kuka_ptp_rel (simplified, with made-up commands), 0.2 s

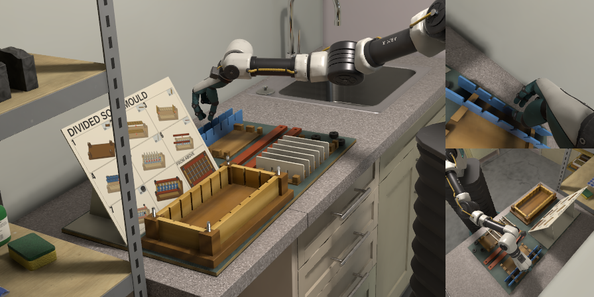R joints 27 57 48 35 -53 21, 407 -778 89, 3 -3 -100, 63 -78 4, 12, tips 15 33 124, 23 60 125, 6 61 125, -10 40 66, -22 39 59. Torso joints 451. Base. Camera 1006 1095 815, -30 -87 -39, -94 35 -6

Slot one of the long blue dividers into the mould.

PTP_REL {A1 2.87, A2 -1.67, A3 -3.66, A4 -2.35, A5 1.13, A6 -1.49}
GRIP(12.3)
